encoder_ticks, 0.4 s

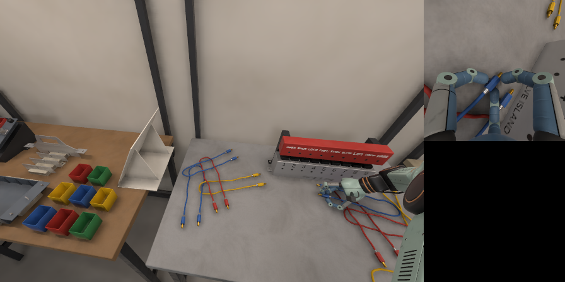R joints 34 61 65 40 72 -74, 541 -213 870, 12 61 -79, 93 21 31, 26, tips 0 -20 132, 18 10 133, -18 11 132. Torso joints 301. Base. Camera 53 223 1561, 75 11 -66, 14 -99 0
2439,2741,2792,2507,2864,1202,26,0,-20,132,18,10,133,-18,11,132,301,0,0,2048

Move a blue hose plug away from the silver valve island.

2444,2748,2787,2512,2866,1192,4,0,-10,128,5,3,126,-6,3,126,300,0,0,2048
